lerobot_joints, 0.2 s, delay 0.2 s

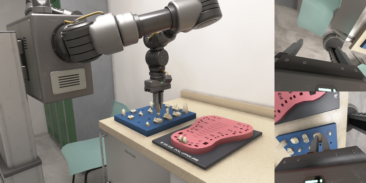R joints 106 33 -114 130 -69 0 98, 410 -220 118, 0 0 -100, -100 6 0, 12. L joints -23 130 19 118 -63 27 140, 414 457 268, 0 0 -100, 0 -100 0, 110. Torso joints 813. Base. Camera -233 -853 400, 62 75 -23, 76 -65 -5
{"right_j1.pos": 106.0, "right_j2.pos": 32.6, "right_j3.pos": -114.2, "right_j4.pos": 130.1, "right_j5.pos": -69.5, "right_j6.pos": 0.5, "right_j7.pos": 98.4, "right_grip.pos": 11, "left_j1.pos": -22.8, "left_j2.pos": 130.1, "left_j3.pos": 19.0, "left_j4.pos": 118.2, "left_j5.pos": -63.1, "left_j6.pos": 27.3, "left_j7.pos": 139.6, "left_grip.pos": 100, "t1.pos": 812.6, "forward.pos": 0.0, "left.pos": 0.0, "turn_left.pos": 0.0}

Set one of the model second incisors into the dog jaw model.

{"right_j1.pos": 113.0, "right_j2.pos": 49.9, "right_j3.pos": -118.4, "right_j4.pos": 137.1, "right_j5.pos": -72.4, "right_j6.pos": 2.5, "right_j7.pos": 87.6, "right_grip.pos": 0, "left_j1.pos": -22.7, "left_j2.pos": 130.3, "left_j3.pos": 19.0, "left_j4.pos": 118.2, "left_j5.pos": -63.2, "left_j6.pos": 27.5, "left_j7.pos": 139.6, "left_grip.pos": 100, "t1.pos": 811.1, "forward.pos": 0.0, "left.pos": 0.0, "turn_left.pos": 0.0}
